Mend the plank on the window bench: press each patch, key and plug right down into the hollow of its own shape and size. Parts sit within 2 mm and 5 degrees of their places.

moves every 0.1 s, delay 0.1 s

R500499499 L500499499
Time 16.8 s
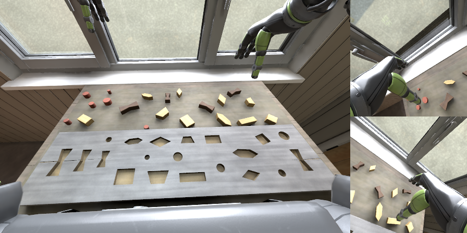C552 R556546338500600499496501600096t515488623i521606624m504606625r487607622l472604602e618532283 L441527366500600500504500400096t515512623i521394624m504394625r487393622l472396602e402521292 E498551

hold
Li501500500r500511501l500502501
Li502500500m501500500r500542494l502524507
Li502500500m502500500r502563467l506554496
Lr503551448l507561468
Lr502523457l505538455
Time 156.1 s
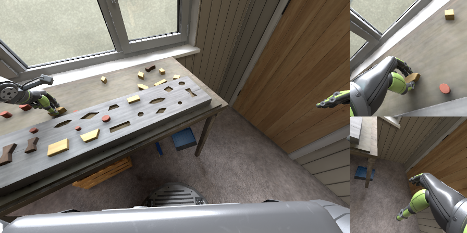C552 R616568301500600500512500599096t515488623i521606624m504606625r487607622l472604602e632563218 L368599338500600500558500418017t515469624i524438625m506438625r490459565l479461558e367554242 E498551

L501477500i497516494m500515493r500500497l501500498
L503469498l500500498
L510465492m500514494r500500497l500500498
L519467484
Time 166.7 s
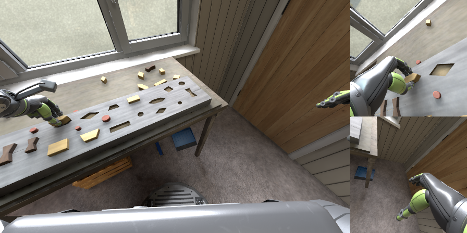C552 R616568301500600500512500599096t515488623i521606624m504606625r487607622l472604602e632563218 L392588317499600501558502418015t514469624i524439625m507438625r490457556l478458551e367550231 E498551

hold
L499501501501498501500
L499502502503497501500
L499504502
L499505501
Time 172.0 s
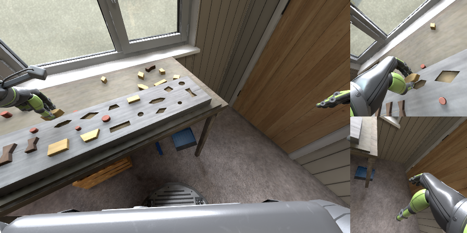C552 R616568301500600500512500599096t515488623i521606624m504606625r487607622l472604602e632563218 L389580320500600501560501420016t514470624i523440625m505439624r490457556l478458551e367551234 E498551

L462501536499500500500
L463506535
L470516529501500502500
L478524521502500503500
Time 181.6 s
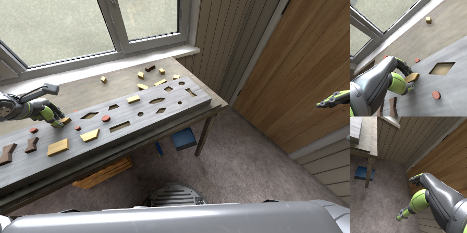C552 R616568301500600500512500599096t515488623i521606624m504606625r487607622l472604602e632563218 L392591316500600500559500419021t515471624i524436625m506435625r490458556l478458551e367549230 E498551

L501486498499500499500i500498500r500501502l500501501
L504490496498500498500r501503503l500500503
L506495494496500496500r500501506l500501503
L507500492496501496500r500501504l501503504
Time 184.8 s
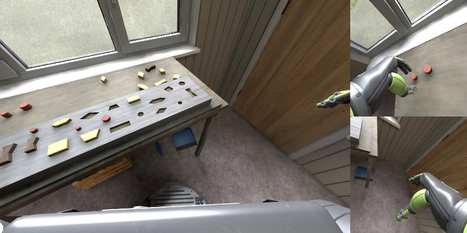C552 R616568301500600500512500599096t515488623i521606624m504606625r487607622l472604602e632563218 L320582331501600499574499433042t515481625i524424626m507424625r490460566l478461560e368555249 E498551

L491515504
L498512502
L500507501
hold
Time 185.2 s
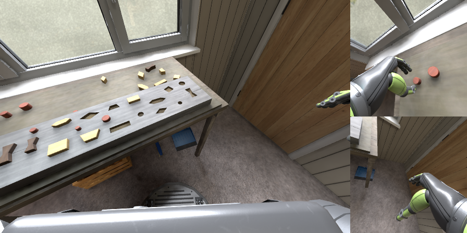C552 R616568301500600500512500599096t515488623i521606624m504606625r487607622l472604602e632563218 L314589333500600499575499434042t515481625i524424626m507424625r490460566l478461560e369557253 E498551

L501500501
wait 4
L501499500
hold
hold
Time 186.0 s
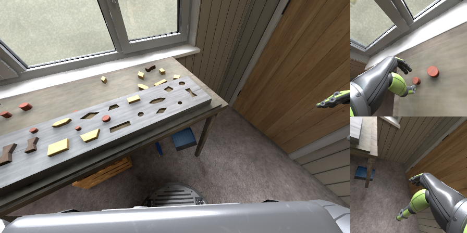C552 R616568301500600500512500599096t515488623i521606624m504606625r487607622l472604602e632563218 L314590333500600499575500434042t515481625i524424626m507424625r490460566l478461560e369557252 E498551

hold
L500505501t500488500i500513500m500512500
L501511501
L501515501500499500500t500489500i499512500m500512500
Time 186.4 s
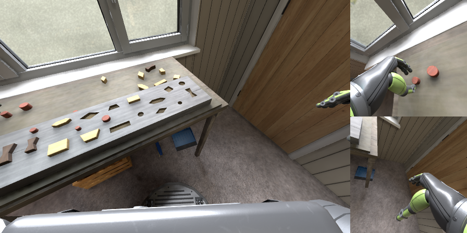C552 R616568301500600500512500599096t515488623i521606624m504606625r487607622l472604602e632563218 L314591333500600499575500434030t515476625i524431626m507431625r490460566l478461560e369557252 E498551

L501515501t501494498i499504499m499502499l501500499
L501513500t500497500i500502500m500502500l501500500
L500509500t501494498i500504499m500503499r500500499l500500499
Li500505499m500504499r500499498l500499498
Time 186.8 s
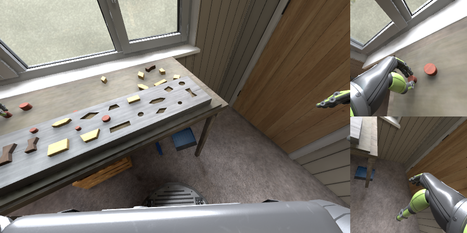C552 R616568301500600500512500599096t515488623i521606624m504606625r487607622l472604602e632563218 L314597333500600500576500435016t515468624i524437626m506437625r490460566l479461559e369558251 E498551

L500506501t500494498r500500497l500500498
Lr500500497l500500498
Lr500499498l500500498
Lt500495499i499503499m500502499r500499499
L500503501t500498500i500501500m500501500r500500501l500500501
L500500501t500501500i500499500m500499500
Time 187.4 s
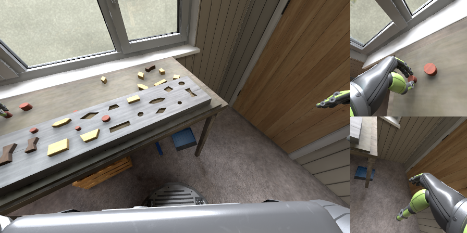C552 R616568301500600500512500599096t515488623i521606624m504606625r487607622l472604602e631563218 L314597333500600500576500435015t515468624i524438625m506437625r490459562l478461556e368558251 E498551

L500496501t500503500i500497500m500497500
L500492501t500505500i500495500m500495500e500495500
L500490501t500512500i500487500m500489500r500500501l500500501
L500490500r500500502
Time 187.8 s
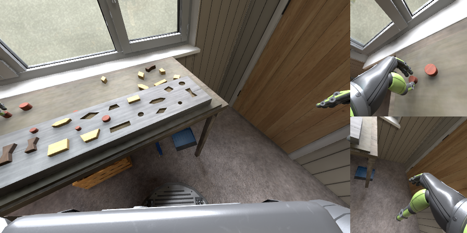C552 R616568301500600500512500599096t515488623i521606624m504606625r487607622l472604602e632563218 L314595333500600500576500435024t515472624i524434626m506433625r490460563l478461558e369558251 E498551

Ll501500501
Li499498500r500500502l501500501
hold
hold
L501503501t500493501i500507500m500505501
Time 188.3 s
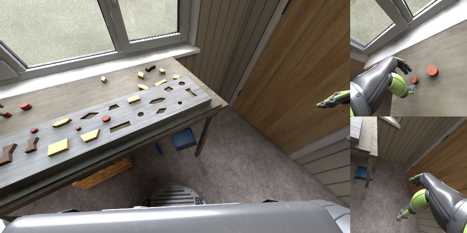C552 R616568301500600500512500599096t515488623i521606624m504606625r487607622l472604602e632563218 L314593333500600500576500435042t515481624i524424626m506425625r490460566l479461559e369557252 E498551

L501507500t500488501i500513500m500511501
L500509500t500488500i500513500m500512500
L500509500t500496499i500503499m500502499
L500507501t501491497i500505498m500504498r500500498l500500499
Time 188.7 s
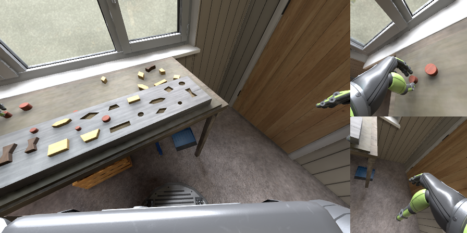C552 R616568301500600500512500599096t515488623i521606624m504606625r487607622l472604602e632563218 L314595333500600499576500435025t515473625i524433626m506432626r490460566l479461559e369557251 E498551

L500505501t500499500i500502500m500501500r499500500l500500501
L501503501t501495499i499505499m500505499r500500499l500500499
L501502500t501492498i499506499m500506499r500500497l500500497
Lt501490497l501500497
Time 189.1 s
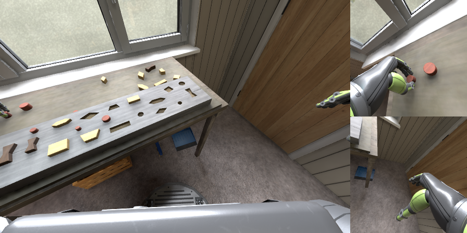C552 R616568301500600500512500599096t515488623i521606624m504606625r487607622l472604602e632563218 L314598333500600500576500435019t515470624i524438625m506436625r490460565l479461559e369558251 E498551

Lt501489497m500506498r500500497l501500497
Lt501488497i499505499m499507498r500500497l501499498
L500499501l500500498
L500494501t500488497r500500497l500500498
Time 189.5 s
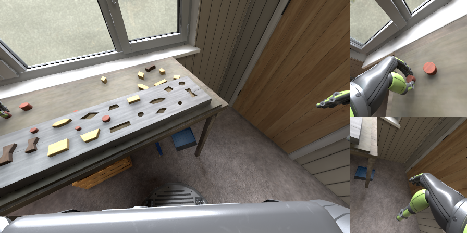C552 R616568301500600500512500599096t515488623i521606624m504606625r487607622l472604602e632563218 L314598333500600500576500435017t515470624i524439625m507436625r490460562l479461556e369558251 E498551

L500486501
L503473500m500507497r500499497l500499498
L508464500500501500500
L521464500
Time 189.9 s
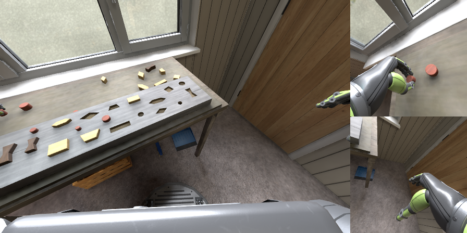C552 R616568301500600500512500599096t515488623i521606624m504606625r487607622l472604602e632563218 L315592333500600500576500435017t515469624i523439625m506436626r490460558l479460553e369557251 E498551

L537471500500501500500t500489497r500499499l500499499
L550481498500502500500t500488496
L559492498500503500500t500486496m500508497r499499499l500499499
L563498498500503500500t501485495i499506498m500509496r499499499
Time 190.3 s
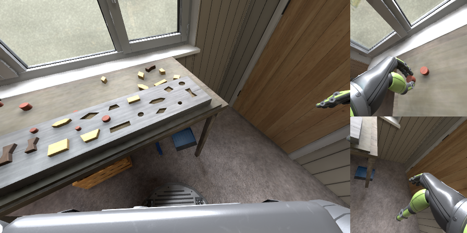C552 R616568301500600500512500599096t515488623i521606624m504606625r487607622l472604602e632563218 L329580333499600500574500433016t515469624i523439625m506436625r490458557l478459552e368554246 E498551

L564500499t501484495
L564501499499502499500r500499499
L564502499499503499500
L564501499500503499500
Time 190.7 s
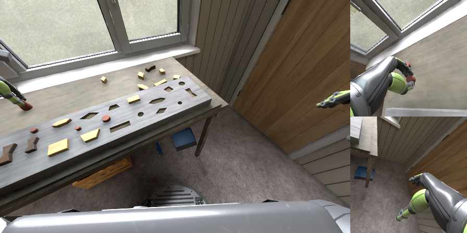C552 R616568301500600500512500599096t515488623i521606624m504606625r487607622l472604602e632563218 L357579332499600500572501431016t515469624i523439625m506437625r490458556l478458551e367553241 E498551

L565501499500503499500
L565502499499503499500e503503523
L564501499499503499500
L564501499500503499500
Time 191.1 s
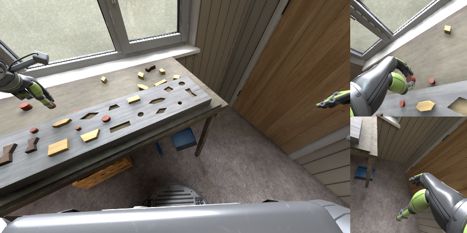C552 R616568301500600500512500599096t515488623i521606624m504606625r487607622l472604602e632563218 L381580331499600501569501428016t515469624i523439625m506437625r490457556l478458551e368555248 E498551

L564502499499503499500e512508542
L564501499499502499500e516499546
L564500499500502499500e519490546
Re500499500 L563500499500503499500e523480545
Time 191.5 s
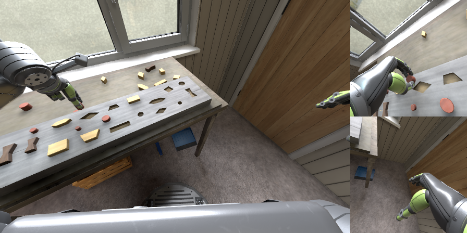C552 R616568301500600500512500599096t515488623i521606624m504606625r487607622l472604602e632563218 L413580330499600500566501425016t515469624i523439625m506437625r490457556l478458551e373557265 E498551

L563500499499503500500e528471545
L563500499499503500500e534466544
L561500499500503499500e539464539
L556502498500502499500e541462532
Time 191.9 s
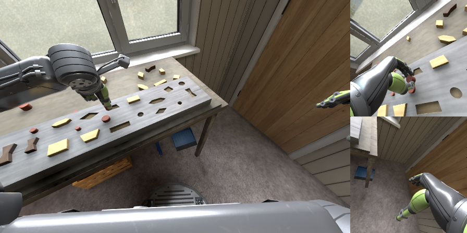C552 R616568301500600500512500599096t515488623i521606624m504606625r487607622l472604602e631563218 L441580329499600500563501422016t515469624i523439625m506437625r490457556l478458551e386545285 E498551

L550505498499502499500t500485496m500510496e541466526
L537508499e533474517
L524510500e522484510
L511509500500501499500e511493505
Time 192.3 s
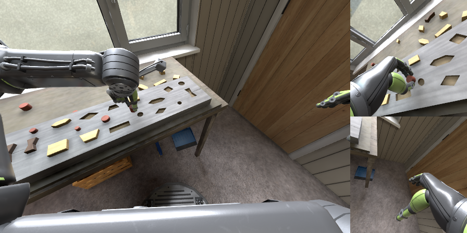C552 R616568301500600500512500599096t515488623i521606624m504606625r487607622l472604602e631563218 L462582328499600499561500421016t515469624i523440625m506437625r490457556l478458551e402530297 E498551

L502507500t499491497i500503499m500507497e504496501
Le501497499
Lm500506497
Lt500490497m500507497
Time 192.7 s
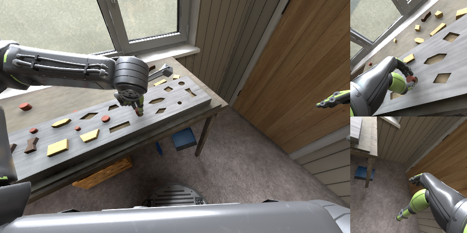C552 R616568301500600500512500599096t515488623i521606624m504606625r487607622l472604602e631563218 L466585328499600499560500420017t514470624i524440625m506437625r490457556l478458551e405528298 E498551

Lt501489497
L499500500
hold
L498500500
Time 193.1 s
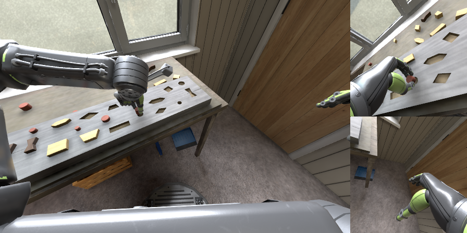C552 R616568301500600500512500599096t515488623i521606624m504606625r487607622l472604602e631563218 L466585328500600499560500420017t514470624i524440625m506437625r490457556l478458551e405528298 E498551

L498500500
hold
L499500500
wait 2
L500503501e504498501
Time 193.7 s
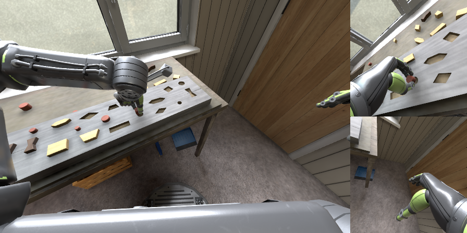C552 R616568301500600500512500599096t515488623i521606624m504606625r487607622l472604602e631563218 L465585328500600499560500420017t514470624i524440625m506437625r490457556l478458551e405528298 E498551

L500506501500500501500e504495501
L500506501e505494501
L500505501500501500500e503496500
L499503500500507500500e495497496
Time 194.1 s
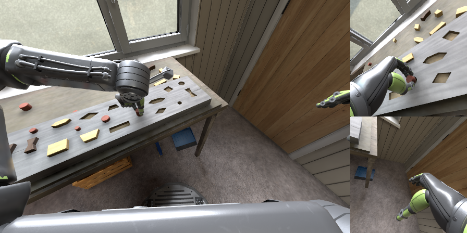C552 R616568301500600500512500599096t515488623i521606624m504606625r487607622l472604602e631563218 L466588328499600499560500420017t514470624i524440625m506437625r490457556l478458551e406527298 E498551

L499502499500515500500
L499501499500518500500
L499502499500519500500
L499503499500519500500t501488497i499504499m500508497
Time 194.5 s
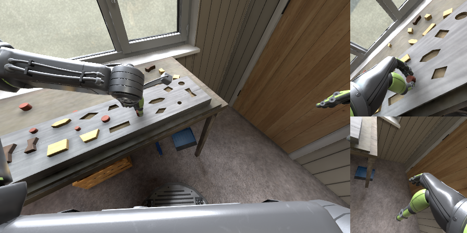C552 R616568301499600500512500599096t515488623i521606624m504606625r487607622l472604602e631563218 L466589328498600500545501411017t515470624i524440625m506437625r490457556l478458551e402527295 E498551

L499503499500518500500t501486496i498505498m500509496e484511491
L499502499500514500500t501484495i498506498m500510495
L499502500500509499500
L500502500500505499500t499485495
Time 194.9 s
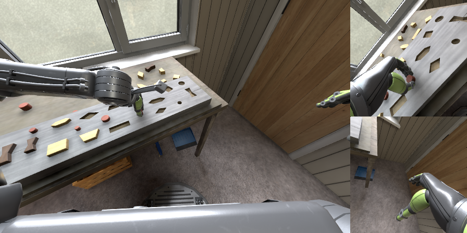C552 R616568301500600500512500599096t515488623i521606624m504606625r487607622l472604602e631563218 L466589328498600501520501402016t516469624i523439625m507437624r490457556l478458551e396530292 E498551

Lm499509496
hold
hold
L499502500499497500500t500477491i499511496m500514494r500500501
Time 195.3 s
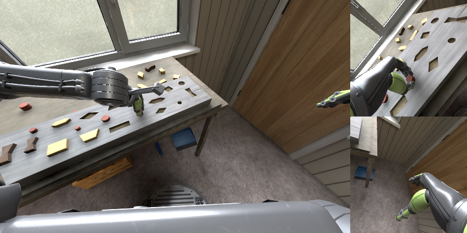C552 R616568301500600500512500599096t515488623i521606624m504606625r487607622l472604602e631563218 L466589328499600501516501401016t516469624i523439625m506437624r490457556l478458551e394531291 E498551

L499503499499494500500t501470488i498514495m500517492
L500504499500489500500
L500506499500484500500r500499500
L500507499499482500500t503470487
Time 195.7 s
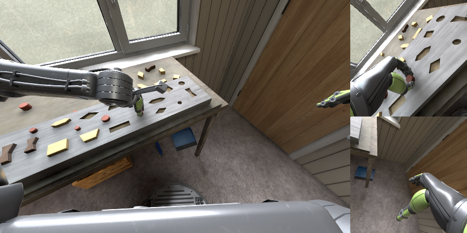C552 R616568301500600500512500599096t515488623i521606624m504606625r487607622l472604602e631563218 L466590328499600501527502404015t514469624i524441625m507437624r490457556l478458551e397530293 E498551

L500507499499481500500
L499507499499483500500
L499507499499486500500
L499507499499492500500t508471488m497520491r500500499
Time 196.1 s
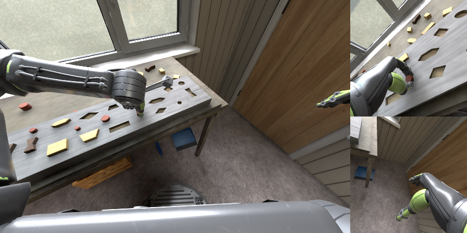C552 R616568301499600500512500599096t515488623i521606624m504606625r487607622l472604602e631563218 L466591328499600501550501414015t511468623i524441625m508435624r490457556l478458551e403530298 E498551

hold
L498507498t511472488
hold
Lt508478492i498509496m500516493
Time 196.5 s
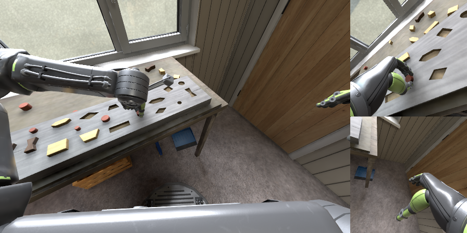C552 R615568301500600500512500599096t515488623i521606624m504606625r487607622l472604602e631563218 L466591328499600501554501416014t510467623i523441625m505435624r490457556l478458551e405530299 E498551

L498505498t502492498i499503499m501506498
L499504498t499501500i500499500m500499500
L499502499t499504500i500498500m500497500
L499499499t499505500i500496500m499496500
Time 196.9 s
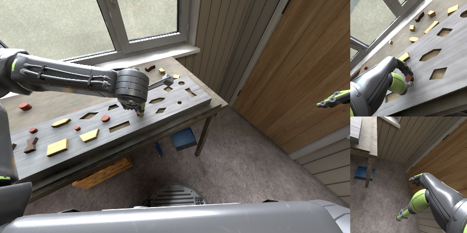C552 R615568301500600500512500599096t515488623i521606624m504606625r487607622l472604602e631563218 L466591328499600500554501416017t511468623i524439625m505433625r490457556l478458551e405530298 E498551

L498493499t502507501i500493500m500495500r500502504l500502504e503494499
L498487500t503506501i500492500m501496500l500501503e501490497
L496487503501499500500t504503501m501501500r500502507l501502506
L493491506502500501500i500498501r500500504
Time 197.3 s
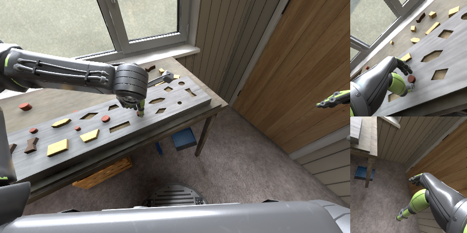C552 R616568301500600500512500599096t515488623i521606624m504606625r487607622l472604602e631563218 L466588328499600500554501416031t512475624i524431625m506428625r490459559l478460554e405528298 E498551

L489495509503500502500i500501500r500500504l500500503
L487499511504500502500i500502500l500500502
L491503508t501500500i500501500r500500502
L498506502
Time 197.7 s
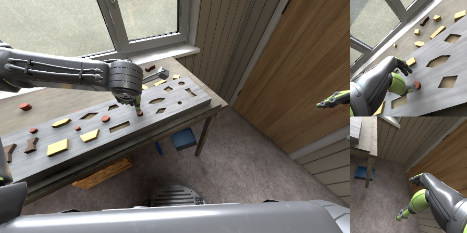C552 R616568301500600500512500599096t515488623i521606624m504606625r487607622l472604602e631563218 L462586332496600504554505416030t514475624i524431625m506431625r490459564l478460558e402528296 E498551

L501507499r500501501l501500501
L501507499r500501501
L500509499
L500511499t501502501
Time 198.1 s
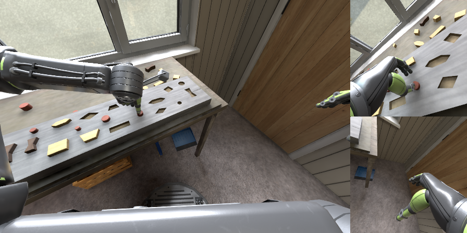C552 R616568301499600500512500599096t515488623i521606624m504606625r487607622l472604602e631563218 L462588332496600505554506416027t514473623i524431625m506431625r490460566l479461559e402529297 E498551

L500513498
L500516498t502505502
L500516499t503507502
Lt504509503
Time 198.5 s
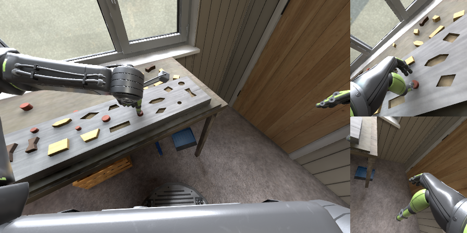C552 R616568301499600500512500599096t515488623i521606624m504606625r487607622l472604602e631563219 L463588332497600505554506416024t513470622i524431625m506431625r490460566l479461559e402529297 E498551

Lt504511503
Lt505512504
L498513501500500501500t506521503i500493500m500493500
L498500500t507528503i500489500m500489501
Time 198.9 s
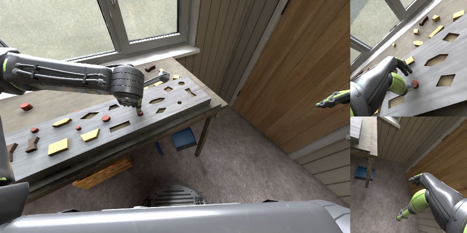C552 R615568301500600500512500599096t515488623i521606624m504606625r487607622l472604602e631563219 L463588332497600505554506416024t513469623i524431625m506431625r490460566l479461559e402530298 E498551

L496486500t507531502e499489495
L483477502498501500500e485489484
L467476503496501497500t497498499e468497472
L452486504497500497500t496489499e459507465
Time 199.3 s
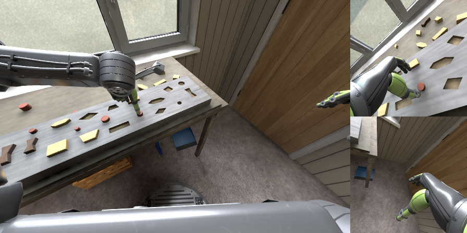C552 R616568301499600500512500599096t515488623i521606624m504606625r487607622l472604602e631563218 L457581332498600502553503415064t520499625i524420625m506420626r490460566l479461559e399526293 E498551

L443494505499500499500t496488499e459513461
L439499506499501500500e461518458
L439500507e466519457
L439500507e472519458
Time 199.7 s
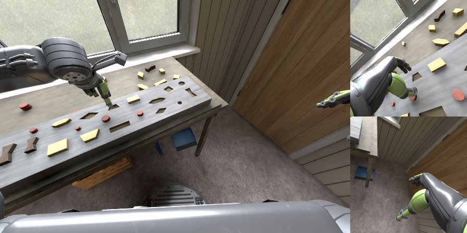C552 R616568301500600500512500599096t515488623i521606624m504606625r487607622l472604602e632563218 L433579334500600499553500415052t515487624i524420625m506420626r490460566l479461559e382532276 E498551

L439500507e477519460
L439501506500501500500e483518464
L439501506e486517466
L439501507e490516472
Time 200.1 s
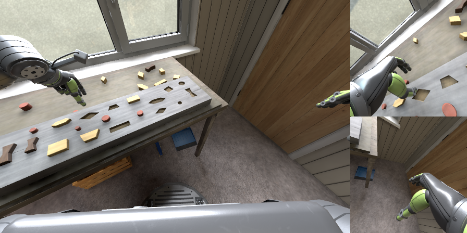C552 R616568301500600500512500599096t515488623i521606624m504606625r487607622l472604602e632563218 L406579337500600499552499414052t515487624i524420625m506420626r490460566l479461559e371540258 E498551

L439501507e493512476
L439501507500501501500
L440500507
L440500507500501500500
